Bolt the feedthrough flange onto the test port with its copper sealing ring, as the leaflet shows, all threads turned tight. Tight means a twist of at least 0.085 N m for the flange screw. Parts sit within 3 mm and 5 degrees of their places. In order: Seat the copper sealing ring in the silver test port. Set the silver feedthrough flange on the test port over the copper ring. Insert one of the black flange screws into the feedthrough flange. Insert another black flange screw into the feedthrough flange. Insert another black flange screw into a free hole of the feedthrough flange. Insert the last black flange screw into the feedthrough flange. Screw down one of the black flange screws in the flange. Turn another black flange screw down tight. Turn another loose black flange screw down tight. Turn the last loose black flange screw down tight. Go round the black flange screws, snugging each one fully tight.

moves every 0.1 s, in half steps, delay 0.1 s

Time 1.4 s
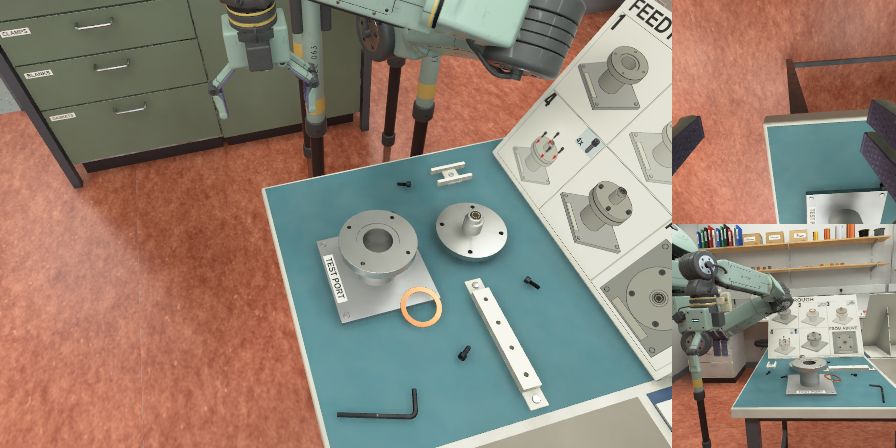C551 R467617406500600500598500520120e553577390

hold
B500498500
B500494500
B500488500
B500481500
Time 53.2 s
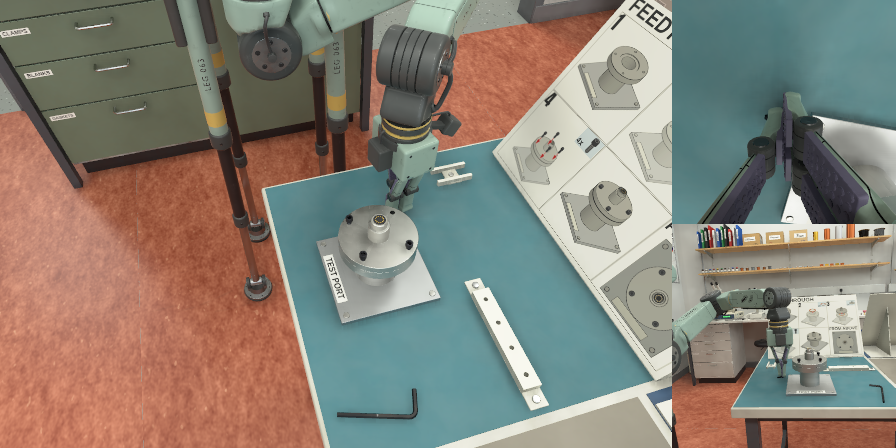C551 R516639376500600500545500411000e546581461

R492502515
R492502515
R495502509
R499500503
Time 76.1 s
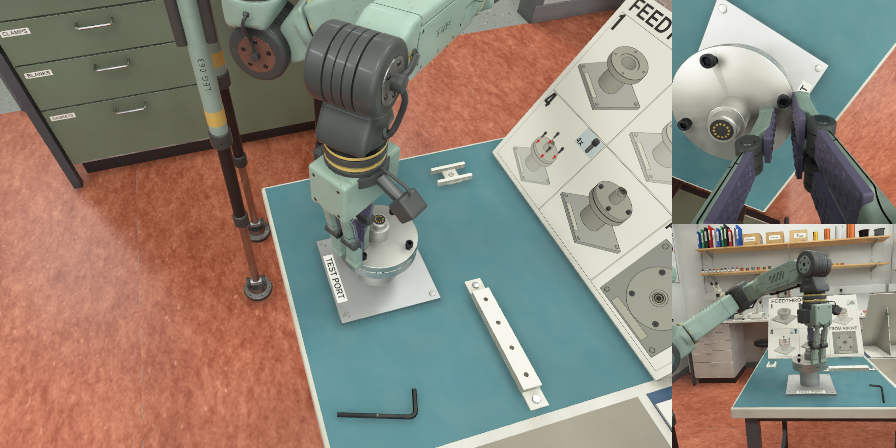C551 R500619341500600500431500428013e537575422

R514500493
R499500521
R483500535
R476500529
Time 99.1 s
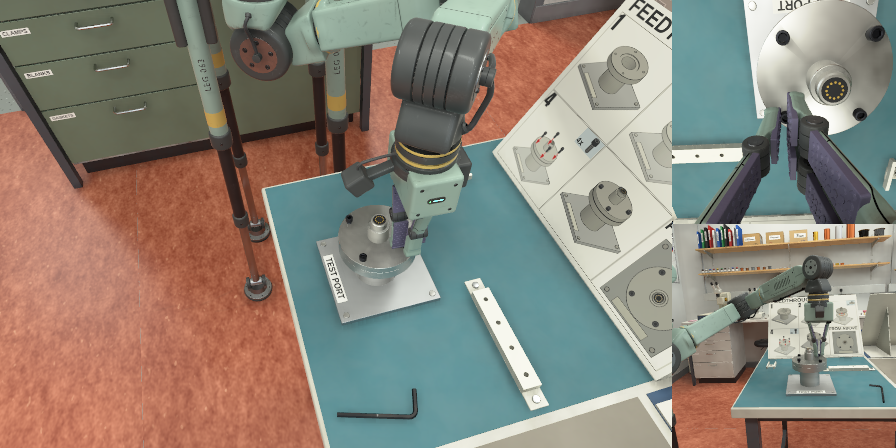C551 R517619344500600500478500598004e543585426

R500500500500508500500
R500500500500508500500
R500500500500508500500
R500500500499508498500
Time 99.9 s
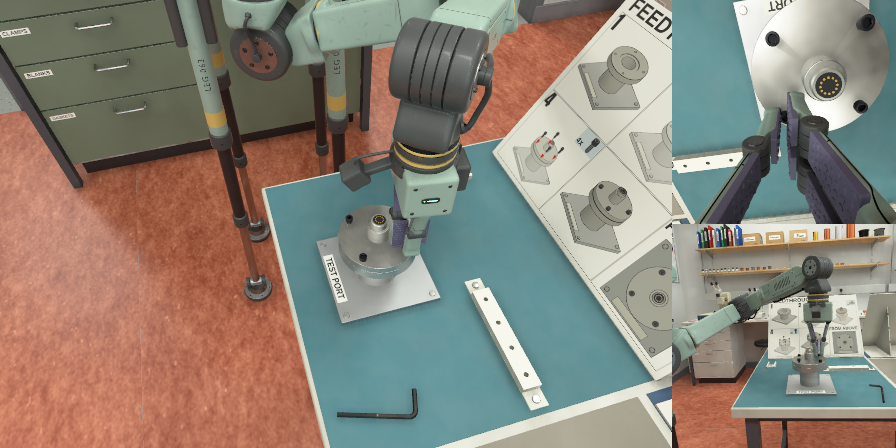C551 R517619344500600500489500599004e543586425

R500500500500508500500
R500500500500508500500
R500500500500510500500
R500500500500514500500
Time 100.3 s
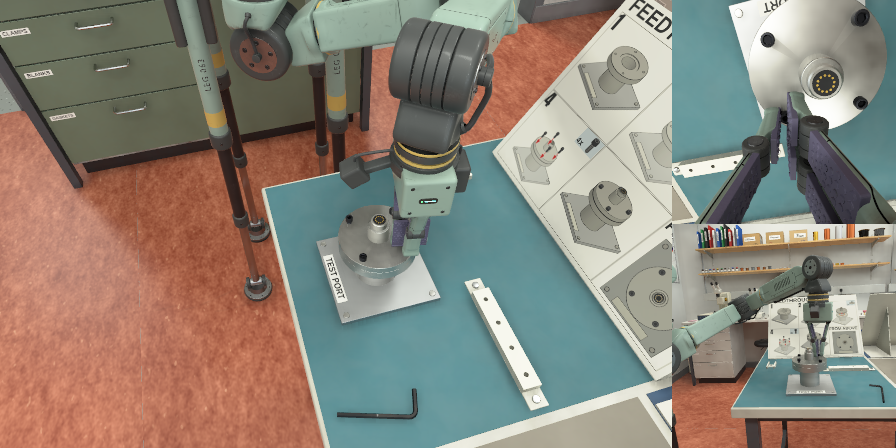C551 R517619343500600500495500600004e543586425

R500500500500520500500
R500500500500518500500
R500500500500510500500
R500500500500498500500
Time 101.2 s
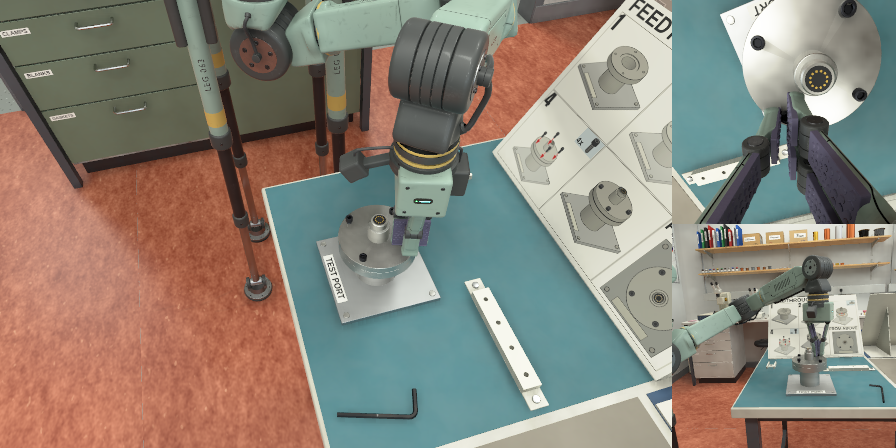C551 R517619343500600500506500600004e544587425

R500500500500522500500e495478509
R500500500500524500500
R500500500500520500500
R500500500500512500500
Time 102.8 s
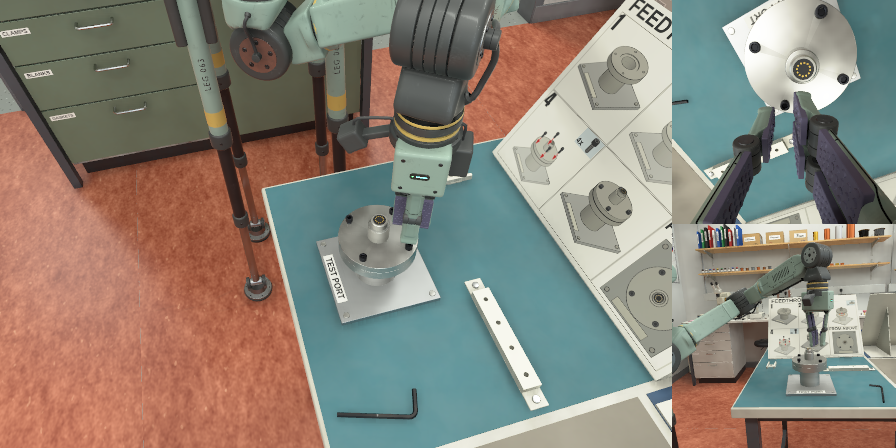C551 R516609344500600500515500599015e541579425

R436482542500404500500e480442541
R435502545500402500500
R447522537501414502500e499486525
R467544523501440502500e521532501
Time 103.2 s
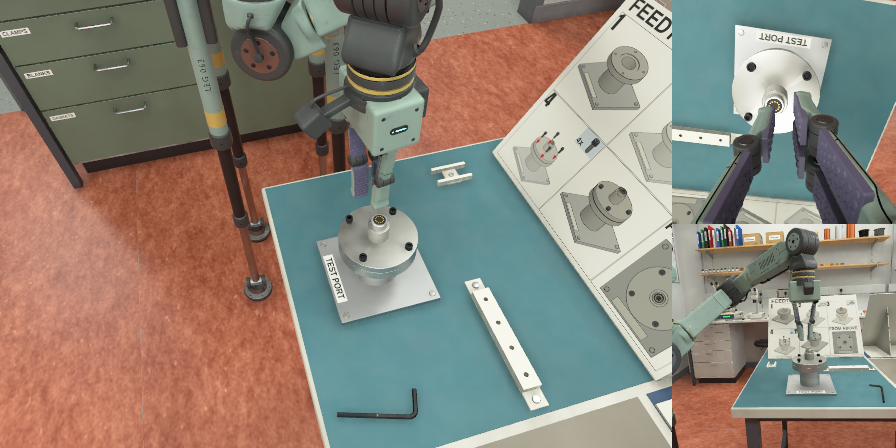C551 R504604352501600500452501588015e537568433

R486556509501466502500e527550491
R495554503e520540495
R496544502
R500532500
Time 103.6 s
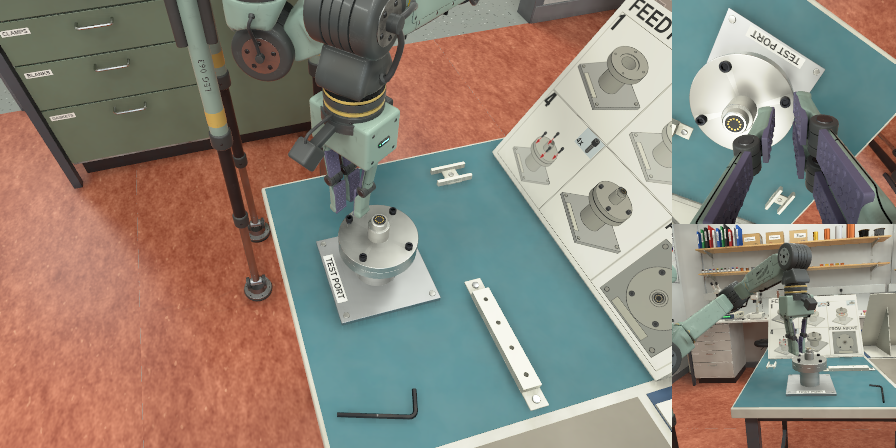C551 R499614355500600500428500569015e541575432

R502518499
R500508500
hold
hold
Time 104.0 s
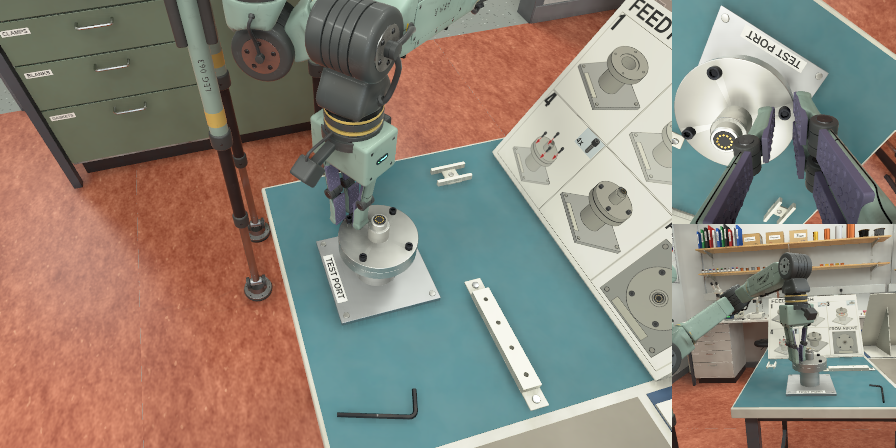C551 R499619355500600500428500569015e542577432

R498500505500500500497
R495500507500500500497
R484500494
R478500482
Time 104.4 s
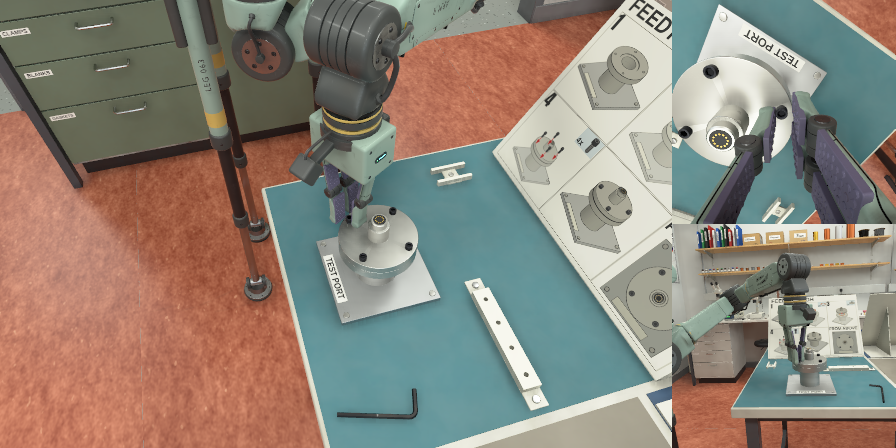C551 R499619356500600500428500569013e542577433

R494500487
R519500502
R535500517
R529500524
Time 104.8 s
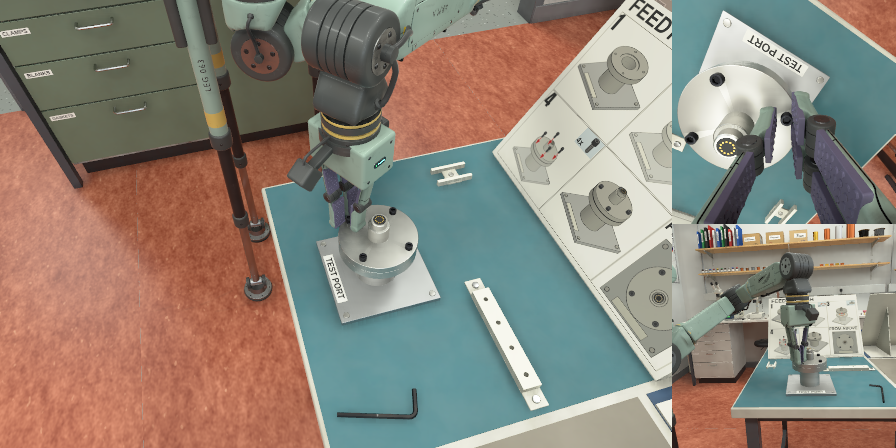C551 R499619355500600500428500569013e541577431

R507500514
R481500498
R467500483
R470500475
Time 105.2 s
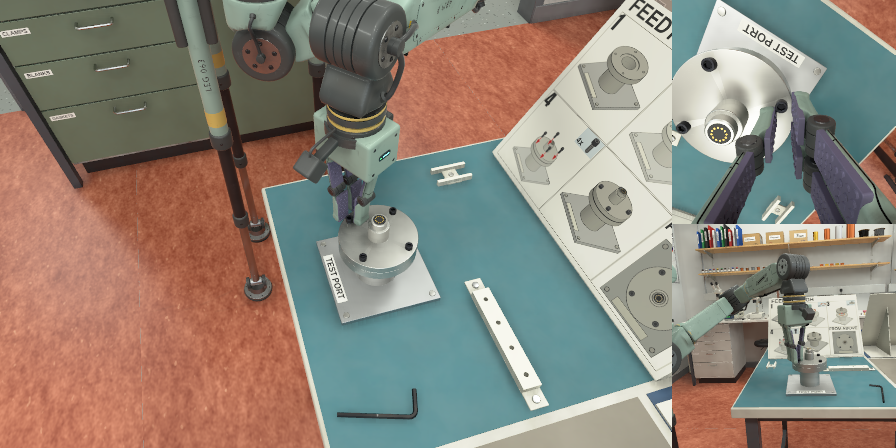C551 R499619357500600500428500569013e542577434

R492500484
R519498502
R533498517
R529500524
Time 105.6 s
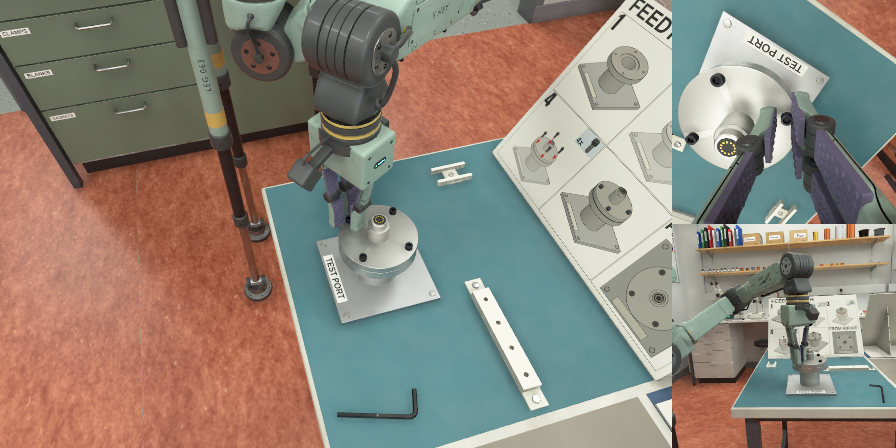C551 R499619354500600500428500569013e541577431

R510500515
R482500500
R465500483
R470500475
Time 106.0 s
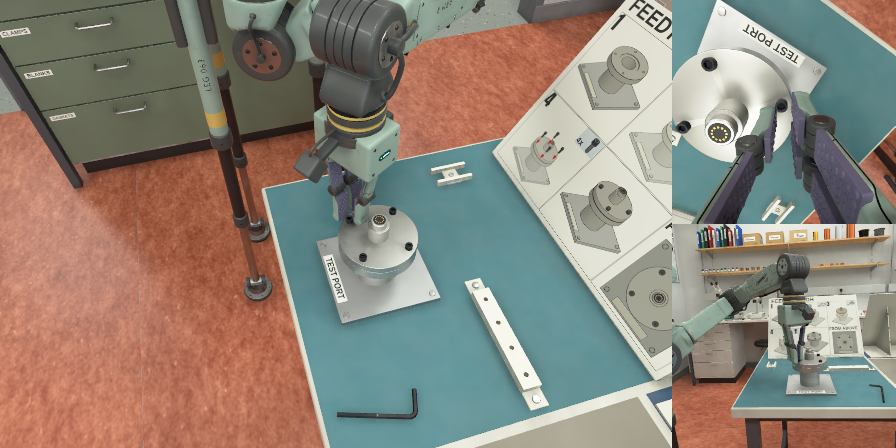C551 R499619357500600500428500569013e542577434

R493500486
R519498502
R535498517
R529500524
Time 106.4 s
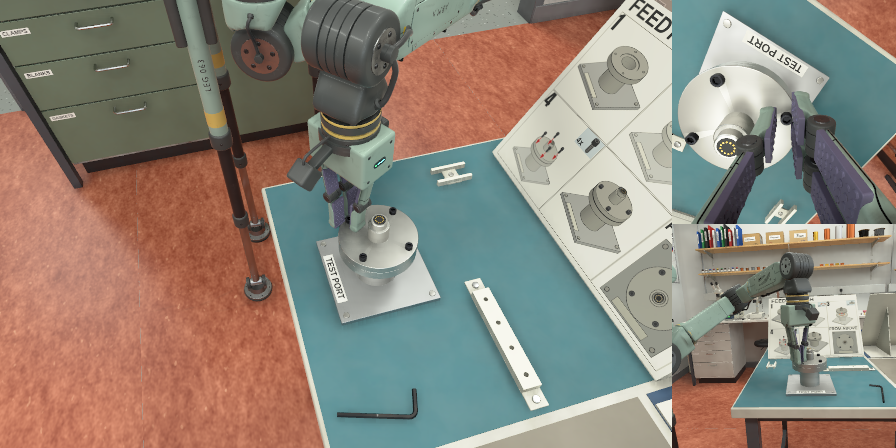C551 R499619354500600500428500569013e541577431

R510500515
R481500498
R465500483
R471500476
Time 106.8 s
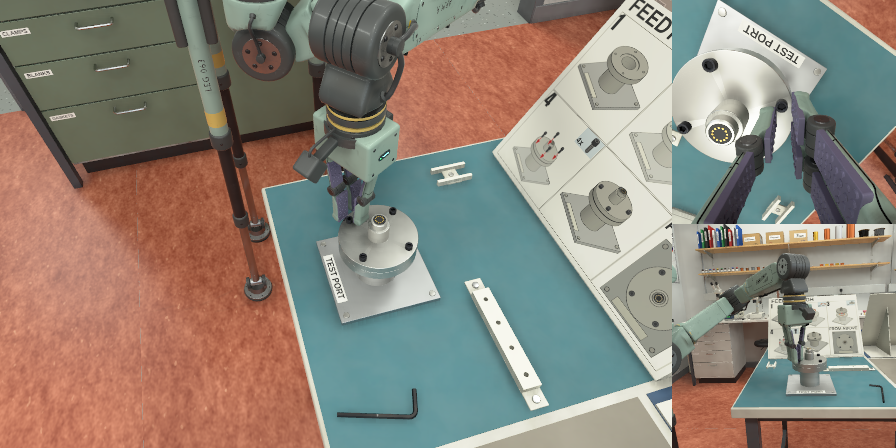C551 R499619356500600500428500569013e542577434

R493500486
R519500502
R535500517
R529500524
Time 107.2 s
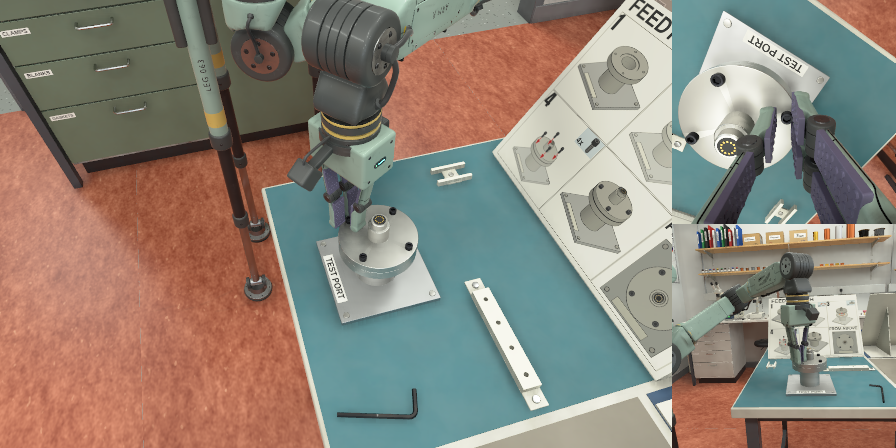C551 R499619354500600500428500569013e541577431

R508500516
R481500498
R466500481
R473500475
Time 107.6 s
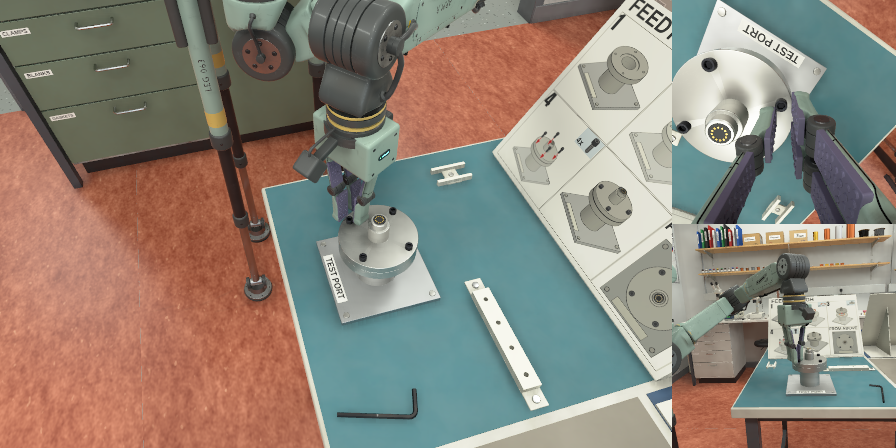C551 R499619356500600500428500569013e542577434

R493500486
R519500502
R533500517
R529500524
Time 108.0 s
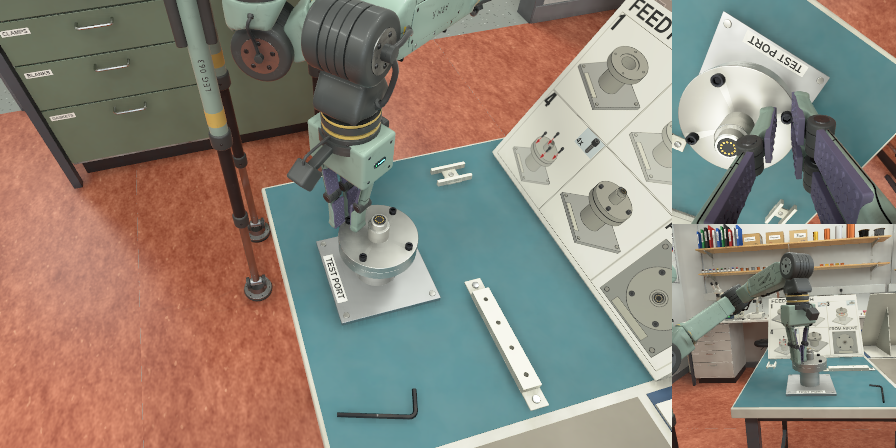C551 R499619354500600500428500569013e541577431

R511502517
R481502498
R465502483
R471500476
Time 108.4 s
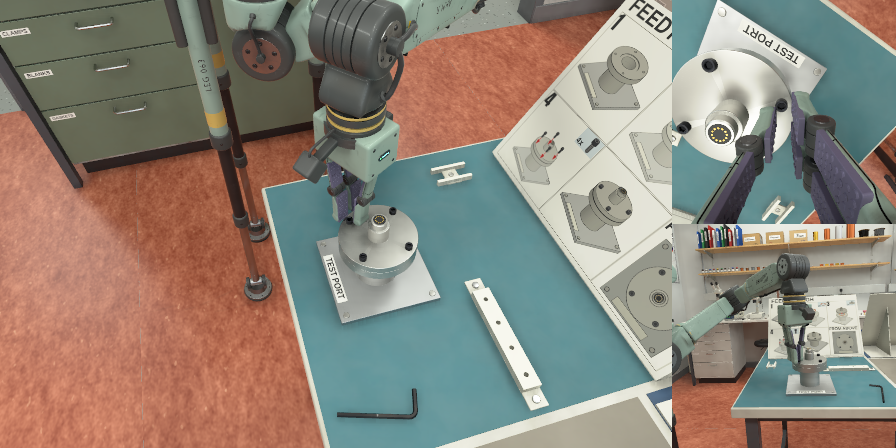C551 R499619356501600500428500569013e542577434

R493500486
R521500501
R535498517
R529500524
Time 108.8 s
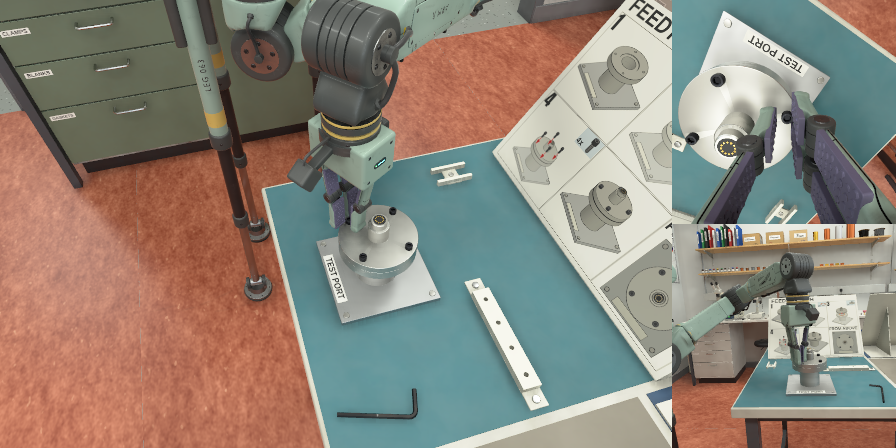C551 R499619354500600500428500569013e541577431

R508502516
R481502498
R467500483
R471500476
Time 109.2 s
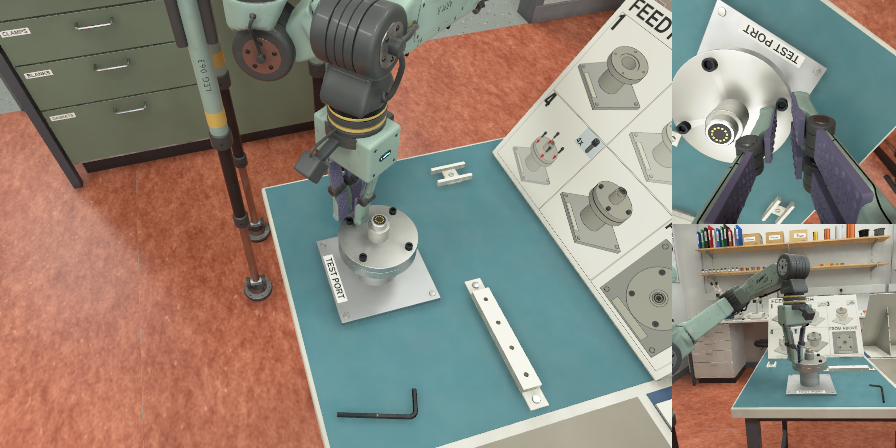C551 R499619356500600500428500569013e543578434

R493502486
R518500500
R533500517
R529500524
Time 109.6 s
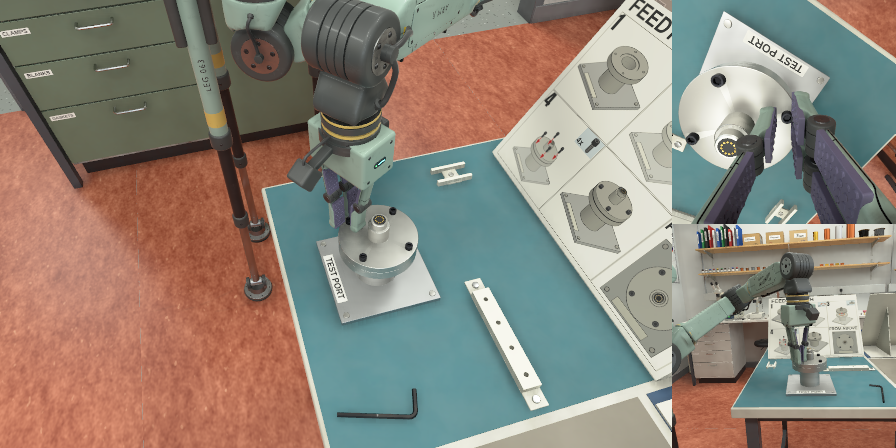C551 R499619354500600500428500569013e541577431

R507502514
R482502500
R467500483
R471500476
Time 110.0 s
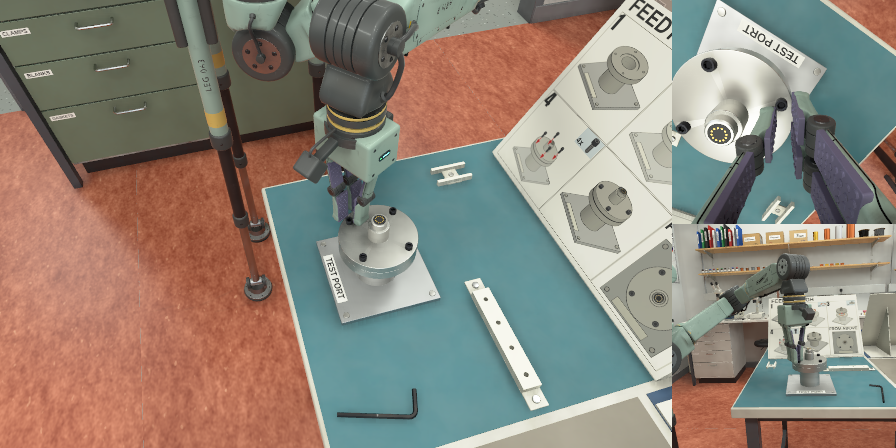C551 R499619356500600500428500569013e543578434

R493502486
R520502499
R534500515
R529500524
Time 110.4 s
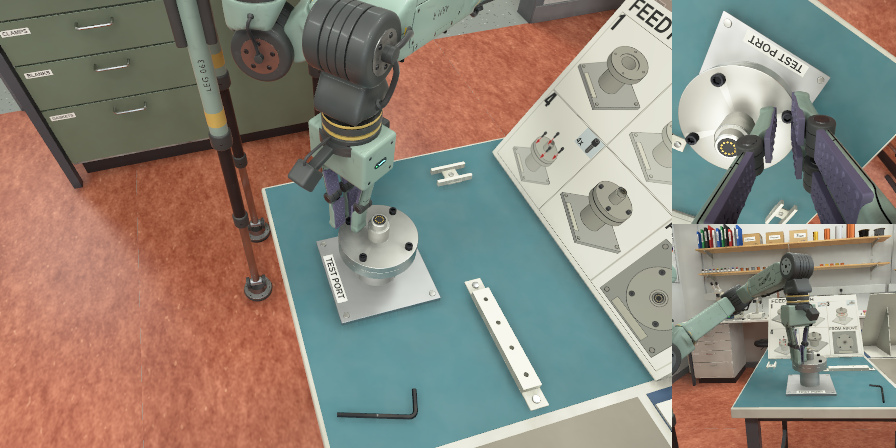C551 R499619354499600500428500569013e541577431

R518500523
R500500509
R483500488
R480500481
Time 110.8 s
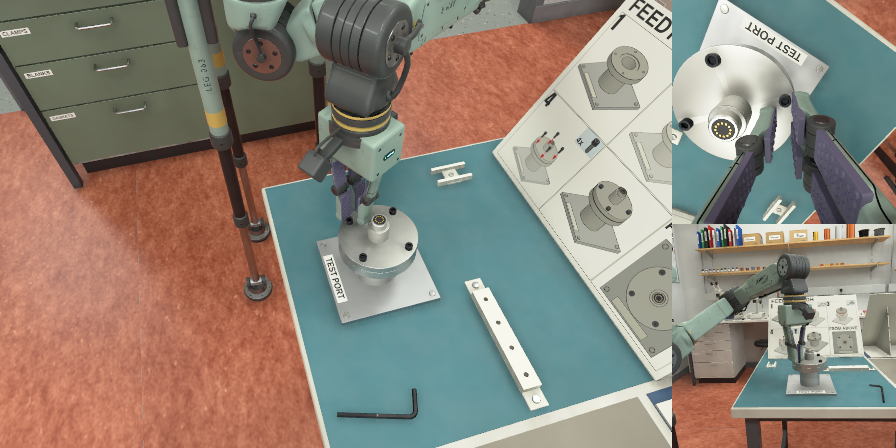C551 R500619357499600500428500569012e543578434

R489500487
hold
hold
R502500499500548500500e505516493
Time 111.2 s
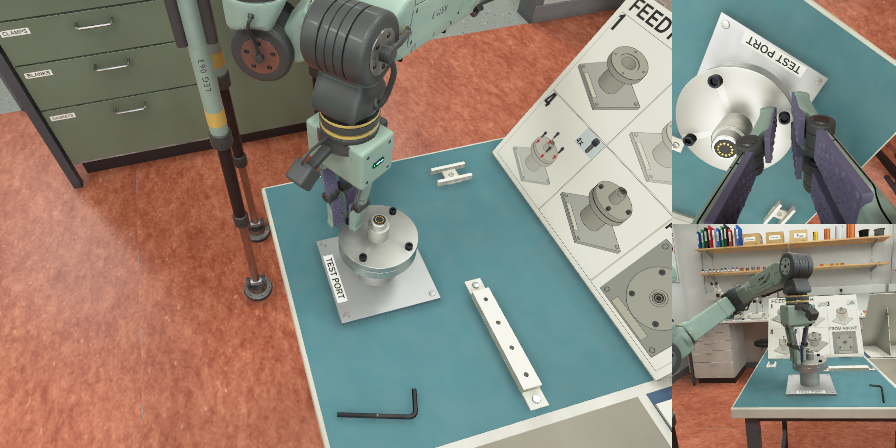C551 R498619354500600500428500569012e541577431

R501500497500594500500
R501500497500592500500
R499500498500570500488
R498500501500538500500
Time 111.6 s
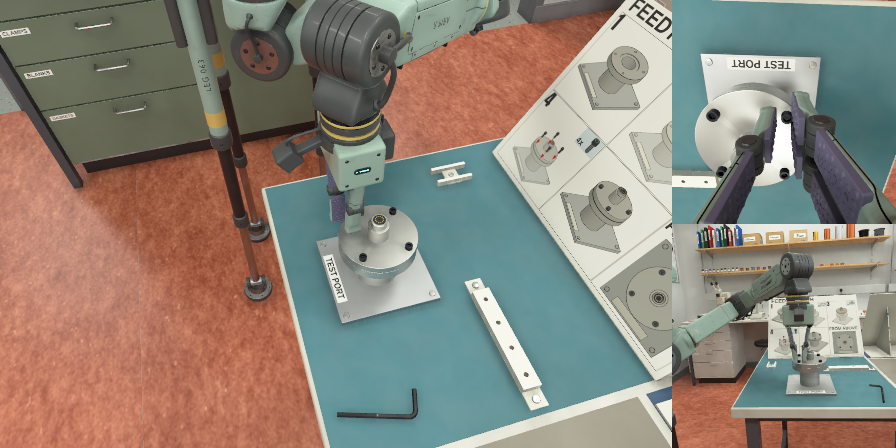C551 R498619354500600500477500597012e543583428

R500500500500512500500
hold
hold
hold
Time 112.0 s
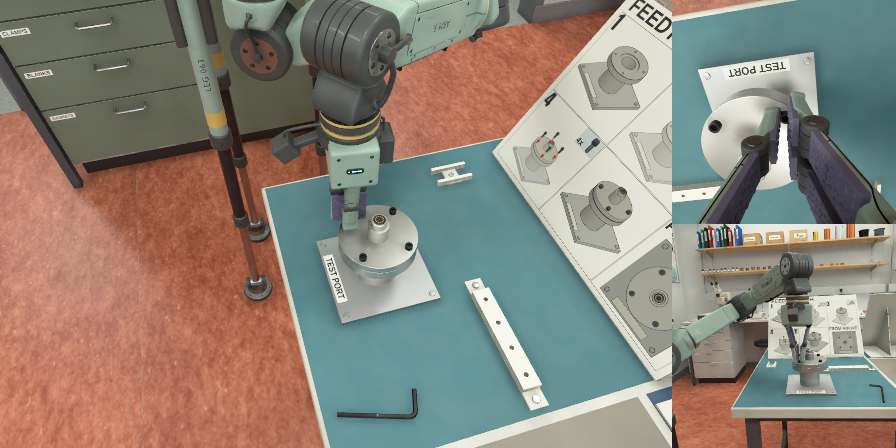C551 R498619354500600500488500599005e544585427

R499502498500502500500
R499502498500516500500
R499502498500532500500e499494503
R499502498498532501500e496480511
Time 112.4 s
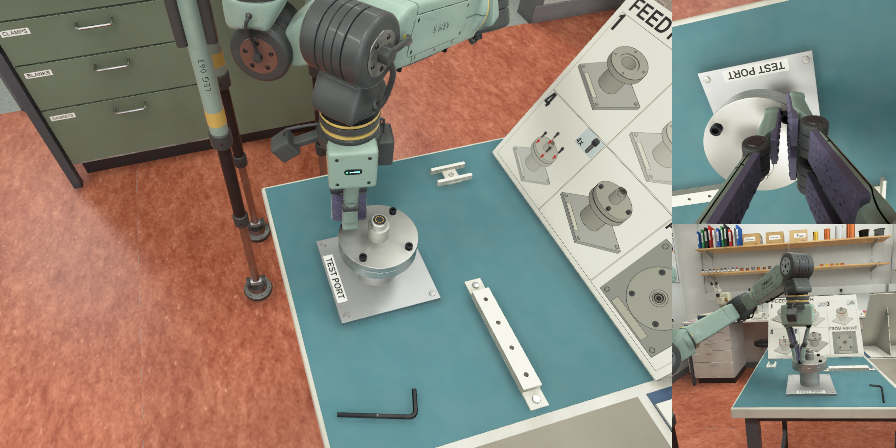C551 R498619354500600501495499600004e544585426

R499502498498526501500
R499502498500518500500
R499502498500512500500
R499502498500510500500
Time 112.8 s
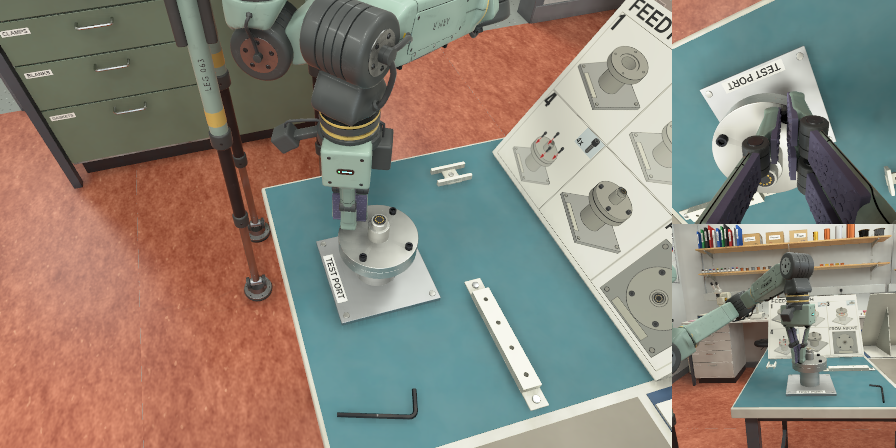C551 R498619354500600501512499599004e543583427

R499502498500508500500
R499502498498508501500
R499502498498510501500
R499502498500516500500
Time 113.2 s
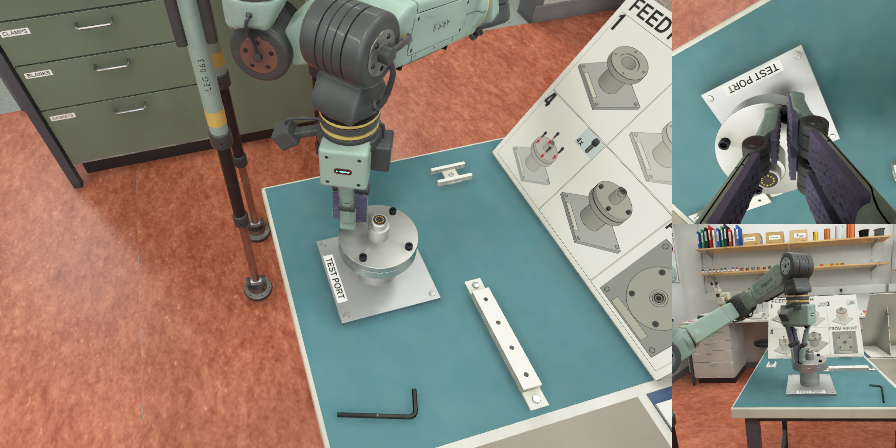C551 R498619354500600500519500598004e543584427

R499502498500520500500
R499502498500516500500
R499502498498512501500
R499502498498508501500
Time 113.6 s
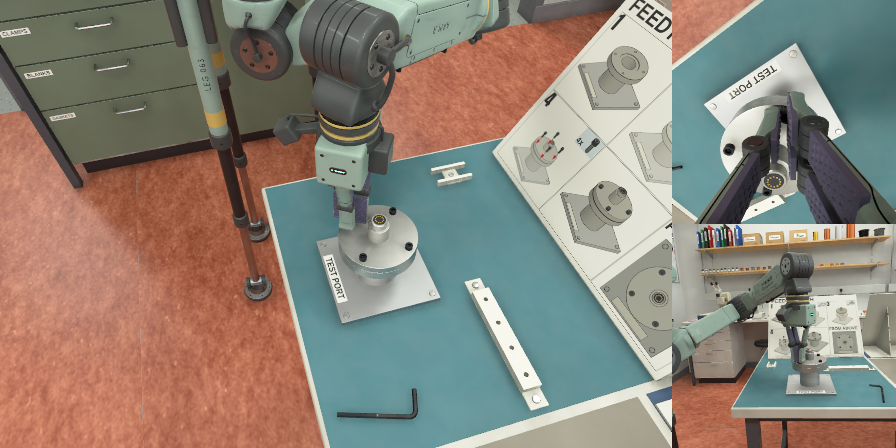C551 R498619354500600501530499596004e544585426

R499502498500508500500
R499502498500508500500
R499502498500508500500
R499502498500508500500e499494503
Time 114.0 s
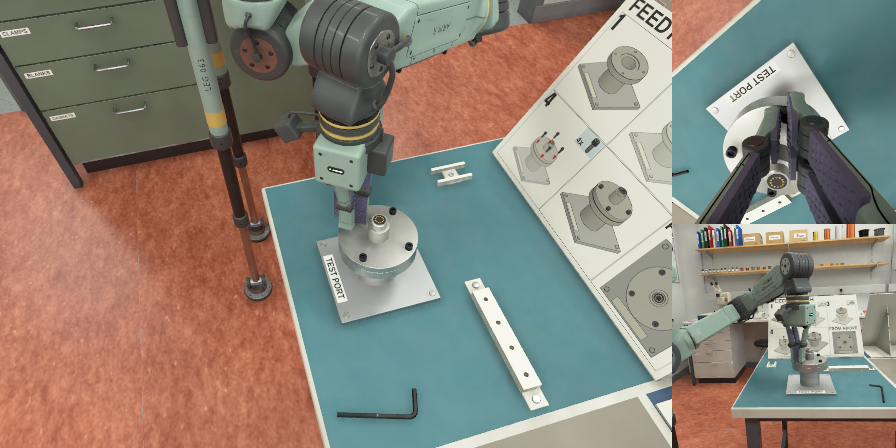C551 R498619354500600500535500594004e544586426

R499502498500510500500e499490507
R499502498498510501500e499492507
R499502498498508501500
R499502498500508500500e498490505
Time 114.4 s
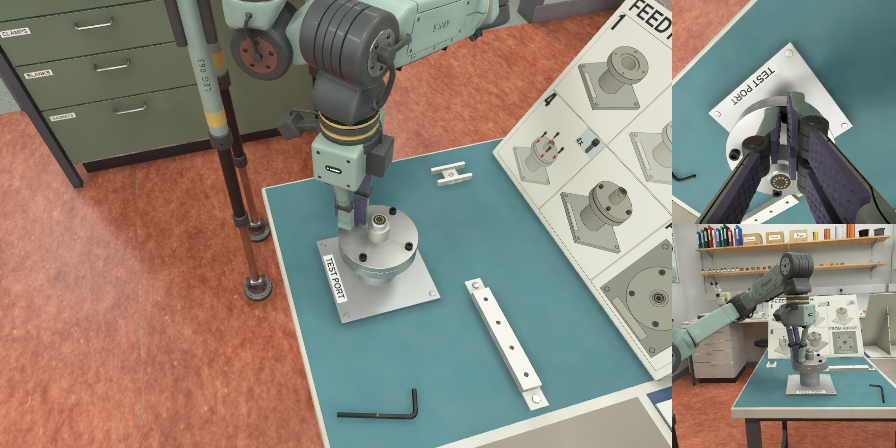C551 R498619354500600500541500591004e544584427

R499502498500510500500e496488506
R499502498500514500500
R499502498500520500500
R500500500500500500500
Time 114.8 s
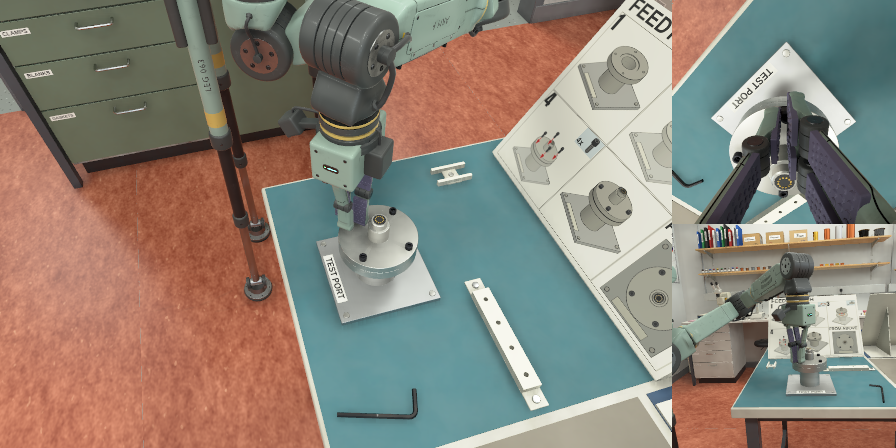C551 R498619354500600501548499588004e543583428

hold
hold
hold
hold
R500500500500510500500
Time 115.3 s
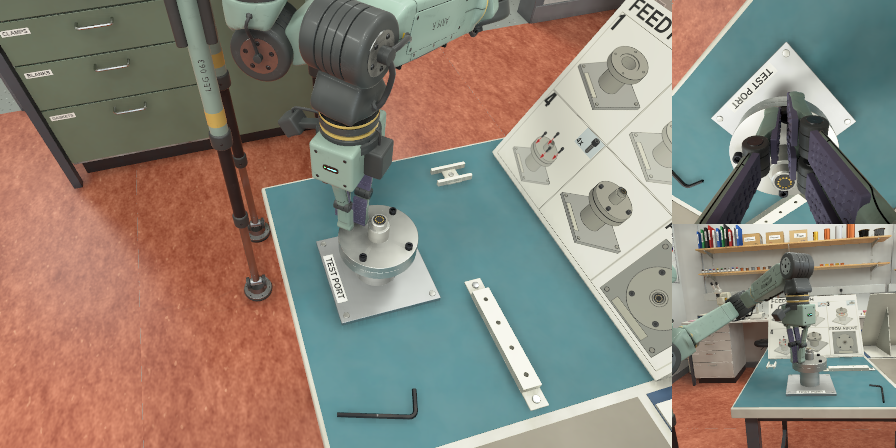C551 R498619354500600501547499588004e543583428

R500500500500522500500
R500500500500524500500
R500500500500520500500
R500500500500512500500
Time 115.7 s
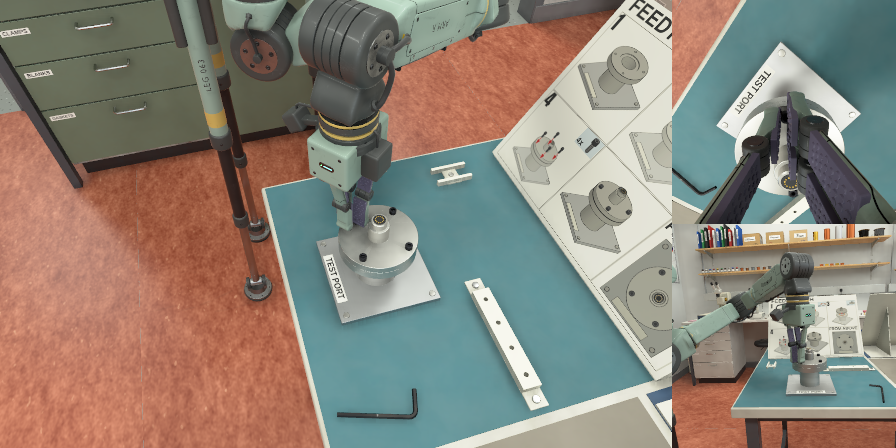C551 R498619354500600501558499581004e543584427

hold
hold
R500500500500502500510
R500500500500500500509
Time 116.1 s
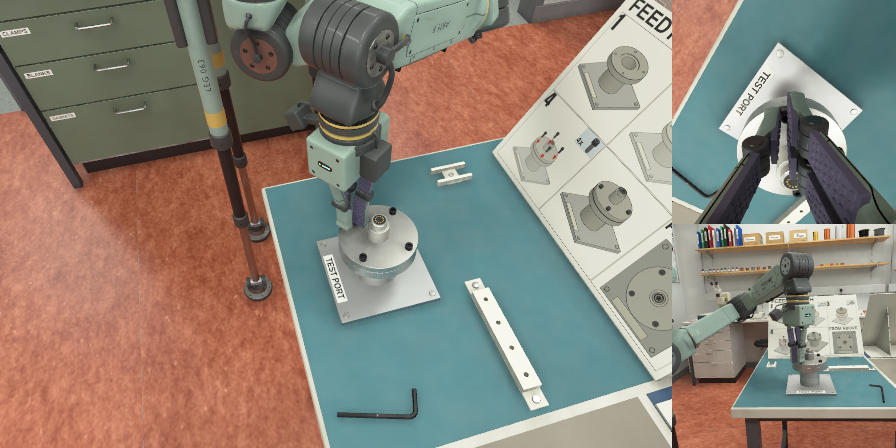C551 R498619354500600501561499579005e544585427

R500502500500500500500
hold
R500490500
R500468500
